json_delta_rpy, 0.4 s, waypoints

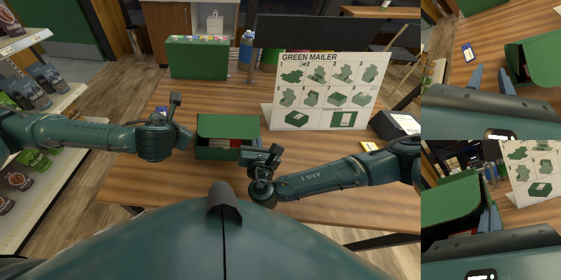R 468 -124 115, 100 -5 -8, -5 -100 -4, 2. L 456 126 158, 80 4 -60, -27 -87 -41, 33. Base. Head 3 50. Camera 106 4 514, 64 4 -77, 6 -100 0

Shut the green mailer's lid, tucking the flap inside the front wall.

{"right": {"position": {"x": -0.1, "y": 0.0, "z": -0.5}, "rotation": {"roll": 0.0, "pitch": 0.2, "yaw": -0.1}, "grip": 0.00}, "left": {"position": {"x": 4.9, "y": -4.9, "z": 22.7}, "rotation": {"roll": 8.1, "pitch": 13.1, "yaw": -8.1}, "grip": 0.38}, "base": {"forward": 0.0, "left": 0.1, "turn_left": 0.0}, "head": {"pan": -0.1, "tilt": -0.1}}
